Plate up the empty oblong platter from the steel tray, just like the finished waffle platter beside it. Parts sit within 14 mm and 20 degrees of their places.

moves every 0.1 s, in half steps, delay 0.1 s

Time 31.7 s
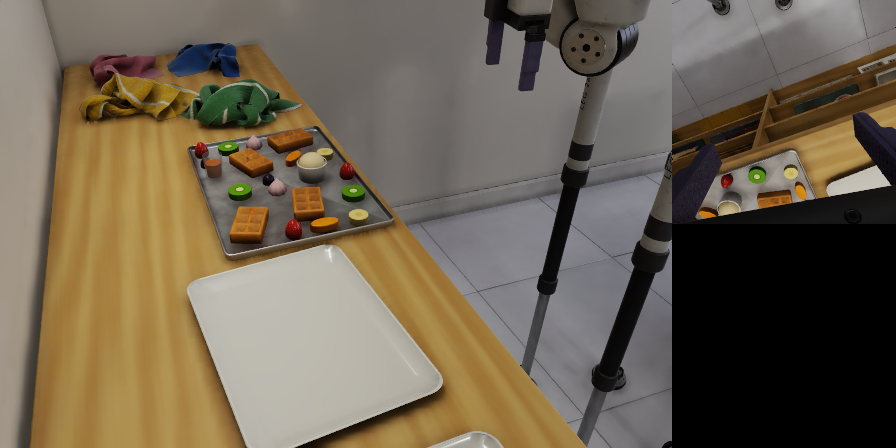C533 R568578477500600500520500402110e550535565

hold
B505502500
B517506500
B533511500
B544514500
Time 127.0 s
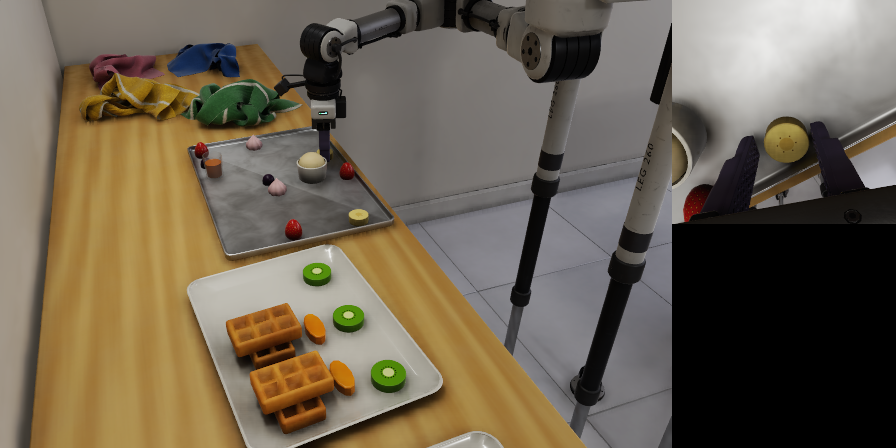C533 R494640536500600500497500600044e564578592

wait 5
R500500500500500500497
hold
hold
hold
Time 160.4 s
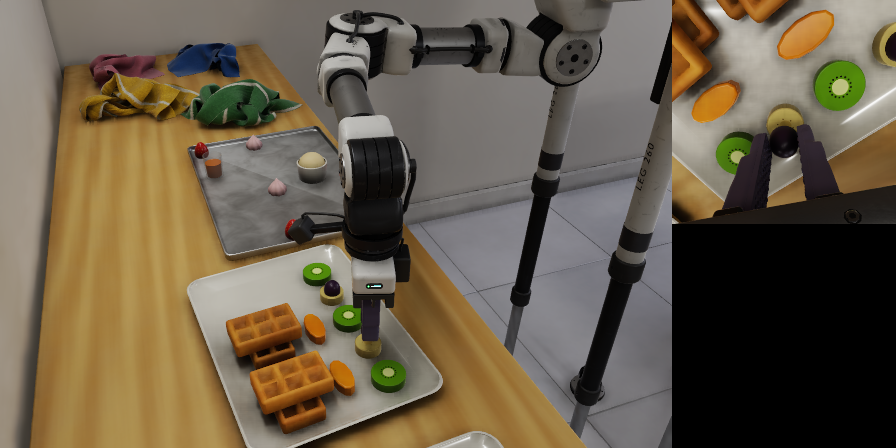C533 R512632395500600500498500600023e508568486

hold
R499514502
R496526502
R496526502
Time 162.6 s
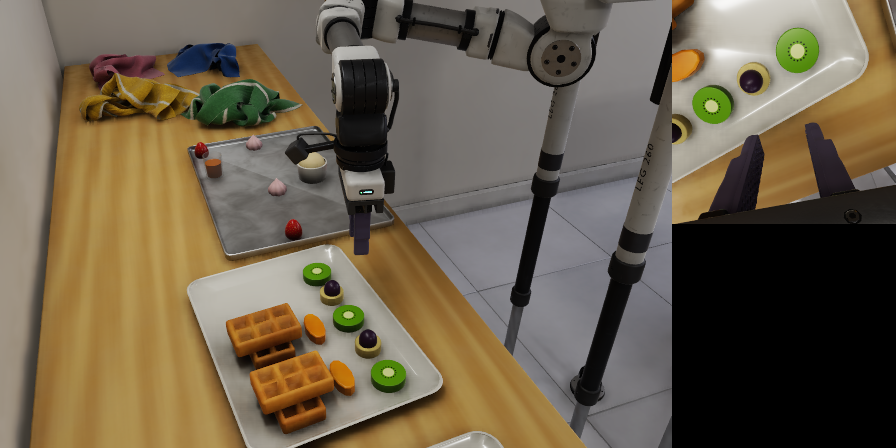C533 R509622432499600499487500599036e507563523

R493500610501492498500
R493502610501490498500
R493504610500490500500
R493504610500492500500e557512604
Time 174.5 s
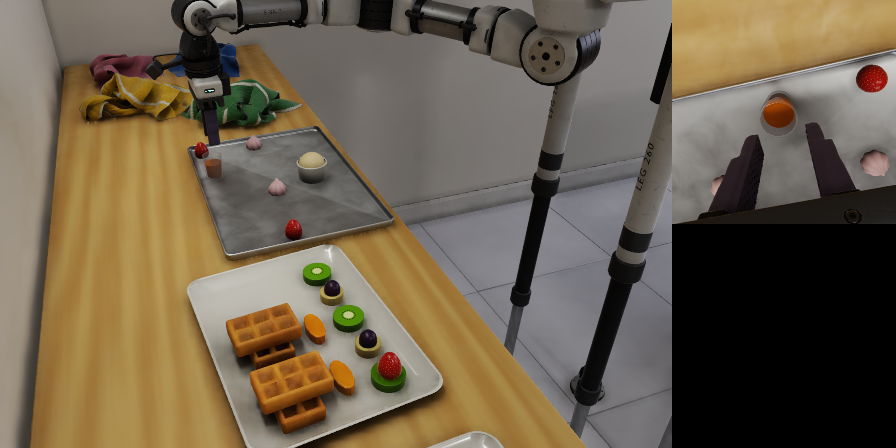C533 R437622522500600499464501593037e520570557

R449528586
R457532575501500498500
R470530550
R484526526502500501500
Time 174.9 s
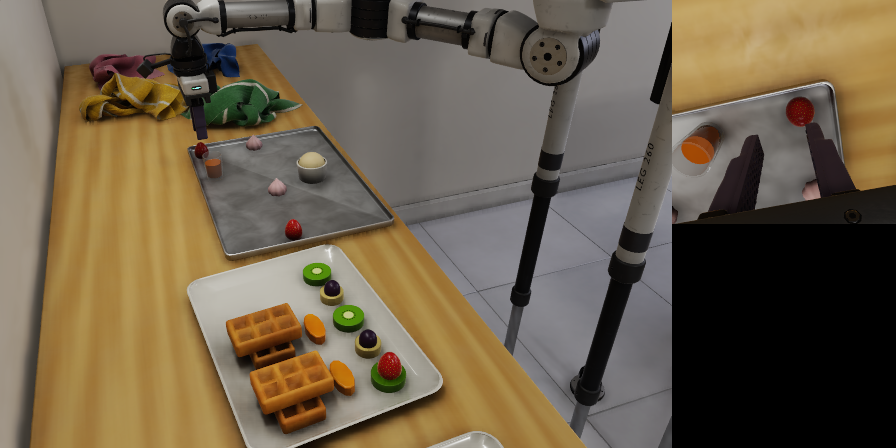C533 R429628537501600499464501593037e518572554

R494516508
hold
hold
hold
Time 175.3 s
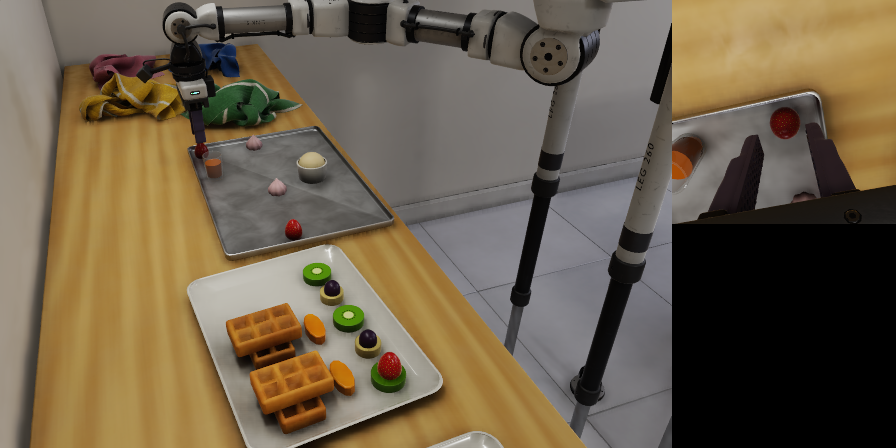C533 R427630539500600500464500593037e517574552

R498510499
R498524499
R501542498
R500548500
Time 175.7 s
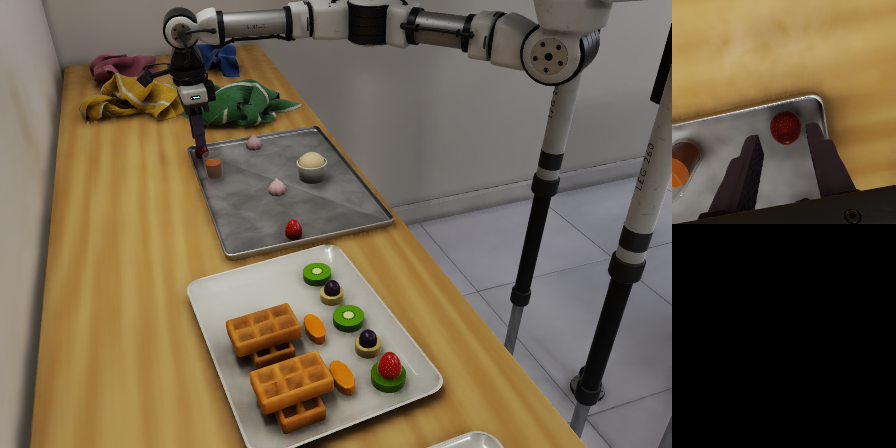C533 R427635538500600500464500593037e517576552

R500538500
R500520500
R500506500
R500502500
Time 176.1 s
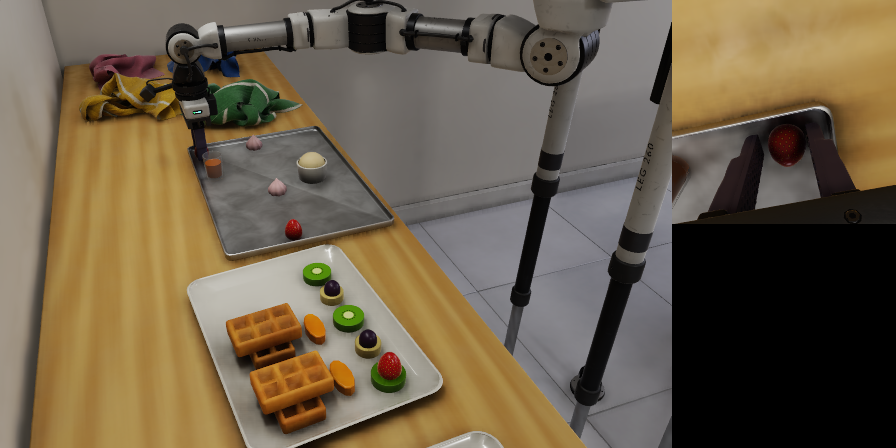C533 R427640538500600500464500593037e517579552

hold
R500500500500500500495
hold
hold
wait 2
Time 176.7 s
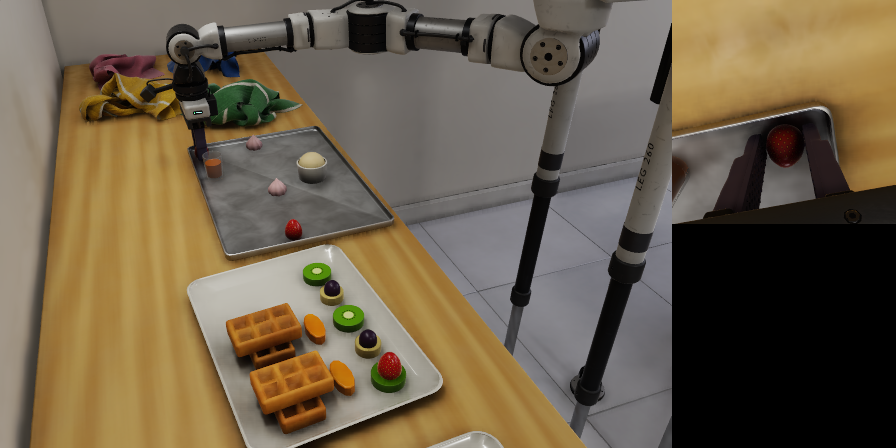C533 R427640538500600500464500593032e517579552

hold
hold
hold
R500500500500500500497
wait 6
R501488498500496500500
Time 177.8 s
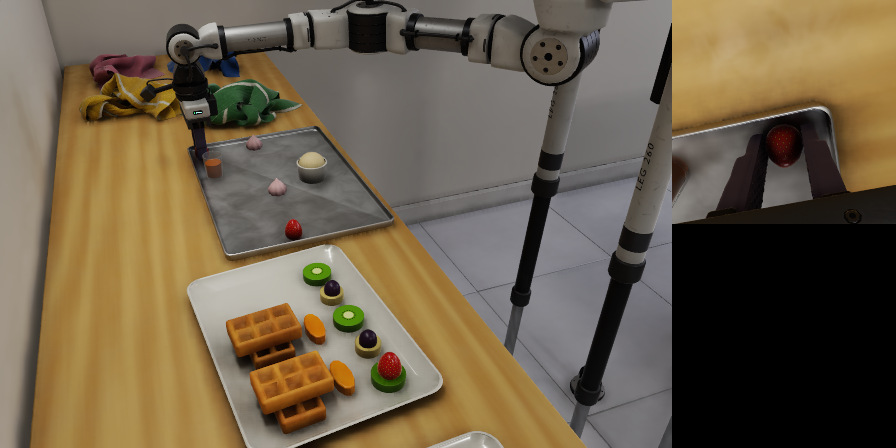C533 R427640538500600500464500593029e517579552

R502474497500492500500
R508450486500490500500
R516432470500486500500
R531428446500484500500
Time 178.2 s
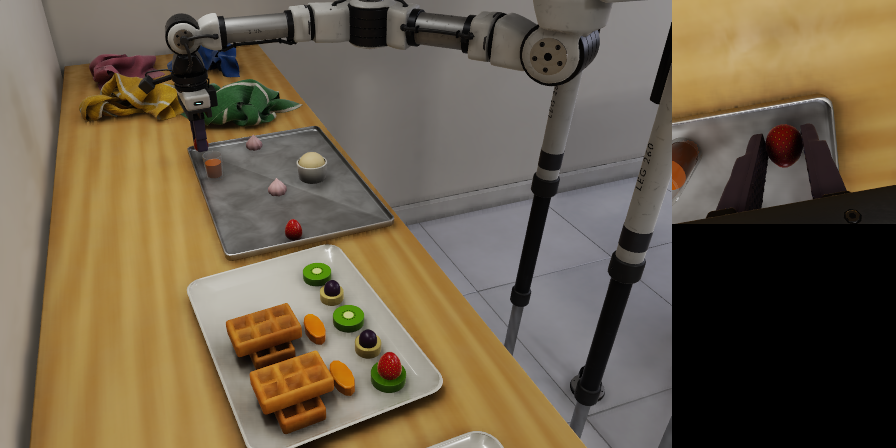C533 R428633536500600500459500591029e517576553

R544438428500484500500
R553452415500484500500
R556462410498484499500
R559472407498484499500
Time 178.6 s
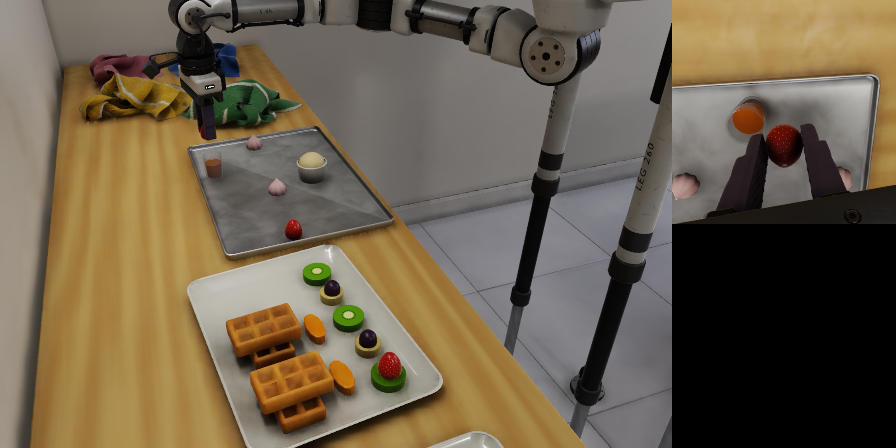C533 R437621521499600500448499585029e520570557

R557476406498484499500e500494500
R558482404500484500500e494496491
R559488402501484498500e492500487
R559492402500484497500e490500483
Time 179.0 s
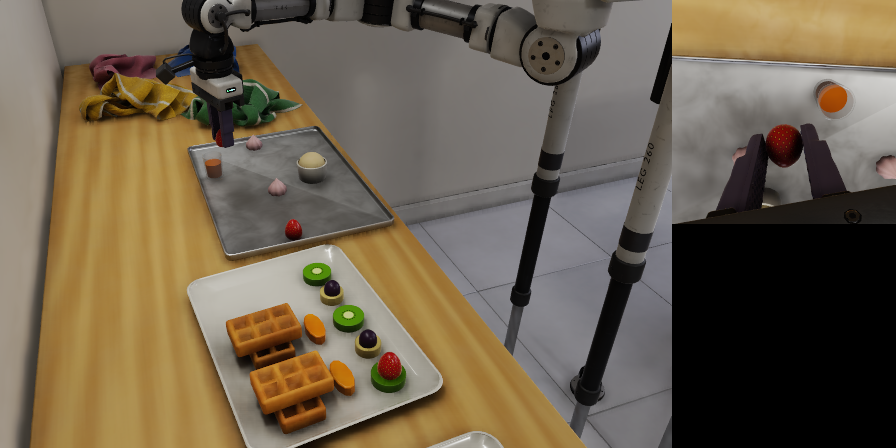C533 R449617502499600500439499579029e521567558

R558494401498484499500e484494474
R558500404498484499500
R559500402500484500500
R558500404500484500500
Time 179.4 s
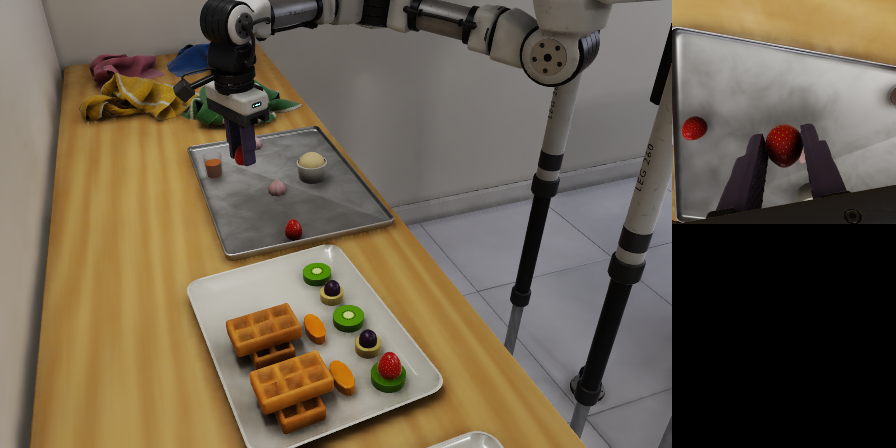C533 R462616482500600500430500571029e518567553

R559502402500484500500
R558506404498484499500
R561508403498484499500
R560510405498484499500
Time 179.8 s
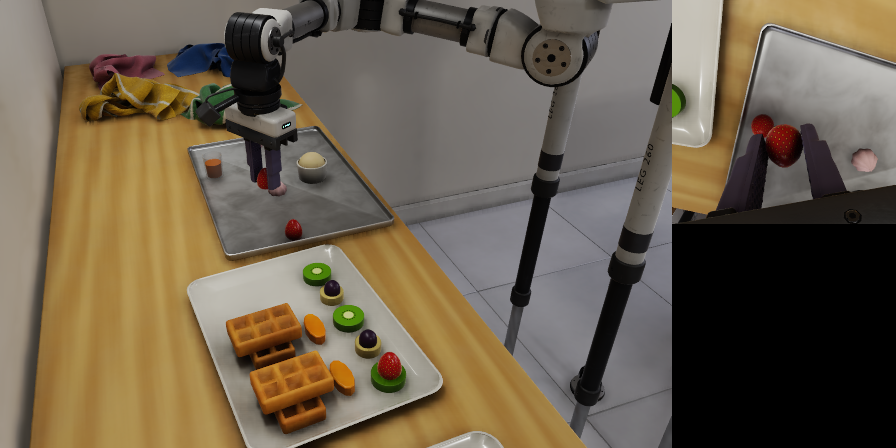C533 R474617462500600500422500563029e514566544

R558512404500484500500
R558514404500482500500
R559516402500482500500e480510427
R560518405500484500500e482514421
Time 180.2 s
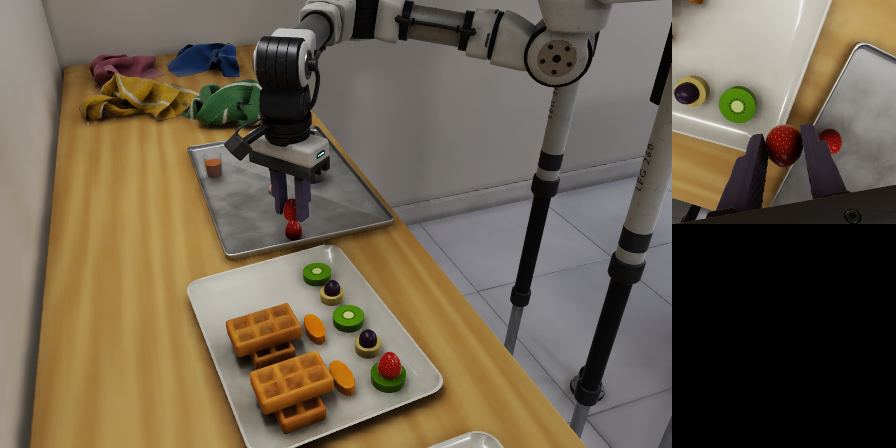C533 R486619442500600500415500553029e509566531

R560522405500484500500
R557524406498484499500
R557530408498484499500
R551534418500484500500
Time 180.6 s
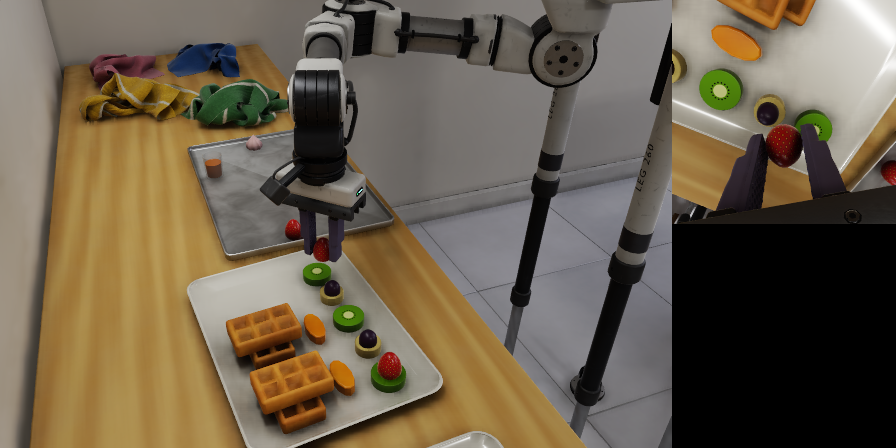C533 R498624422500600500410500543029e506569515

R544538431500484500500
R527534455500488500500
R515528476497490500500
hold
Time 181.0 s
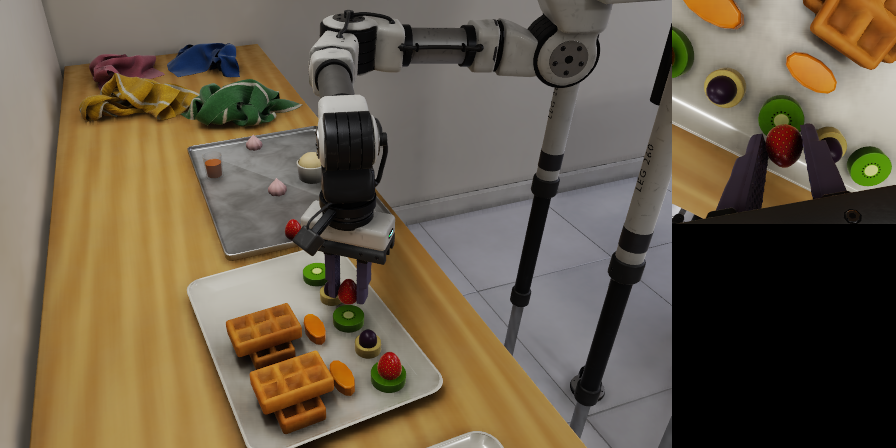C533 R505631410500600501406500534029e505572501

R501506498500498500500
R500500500
hold
hold
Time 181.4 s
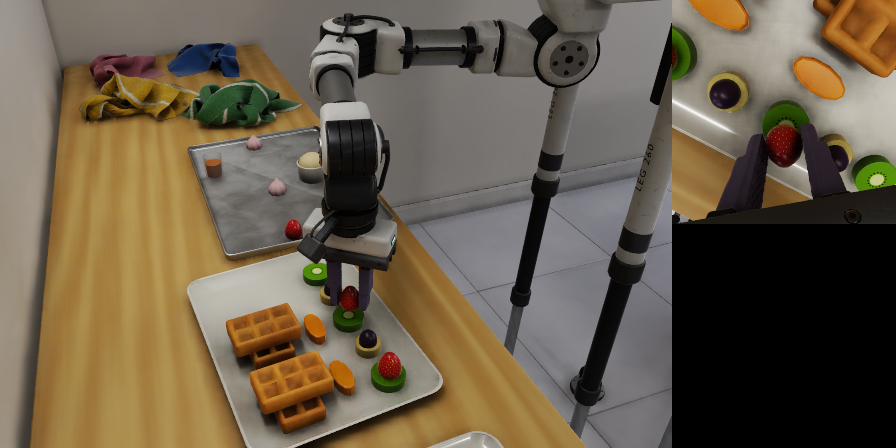C533 R506633409500600500405500532029e505573500

R498508499
R498520496
R501524496
R501518498500500500507
hold
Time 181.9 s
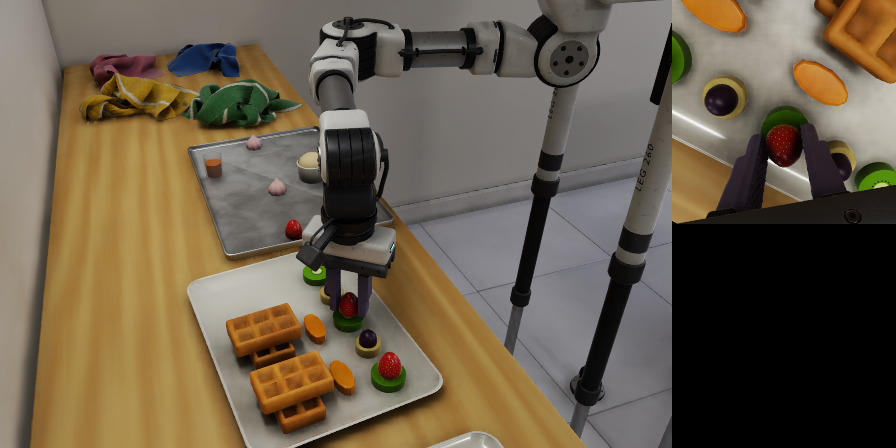C533 R506636409500600500405500532029e505574499

R500502500
hold
hold
hold
